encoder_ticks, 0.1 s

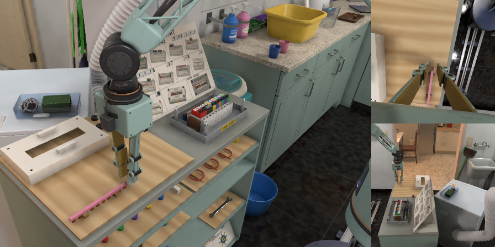R joints -46 47 92 0 41 136, 622 608 893, 0 0 -100, -100 0 0, 28. Torso joints 126. Base. Camera 85 1038 1511, 52 -65 -55, -75 -65 6
1528,2588,3095,2050,2510,3592,28,126,0,0,2048

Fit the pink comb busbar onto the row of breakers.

1528,2590,3095,2051,2507,3591,28,126,0,0,2048
